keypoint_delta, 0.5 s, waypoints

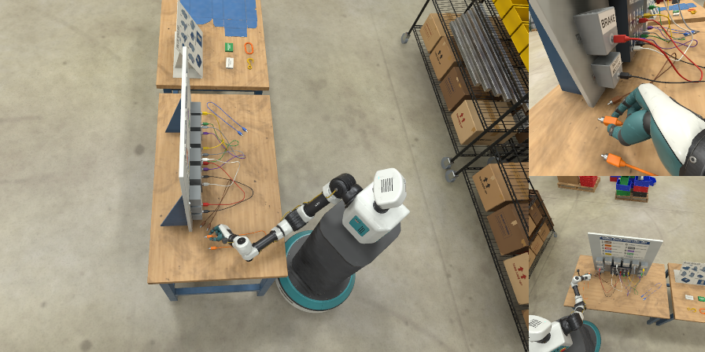R -50 1904 609, -70 71 -9, -15 -2 99, 3, tips 15 33 124, 16 57 125, 7 44 64, -10 41 57, -21 41 52. Base. Camera 1968, 11 88 45, 99 -12 0

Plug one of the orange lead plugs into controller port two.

R538398548483487529485481519t501513496i502487495m500501499r499501500l500500500 B500500500
